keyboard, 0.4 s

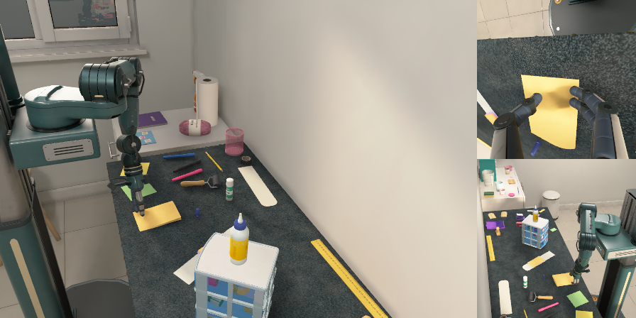R -297 812 986, 16 92 -35, -38 39 84, 38, tips 0 -28 122, 10 25 122, -10 25 122. Camera 834, 2 52 86, 100 -4 0

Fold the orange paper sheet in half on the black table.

> d1 r18 w1 z9 thumb 0 -3 0 index 0 6 0 middle 0 5 0
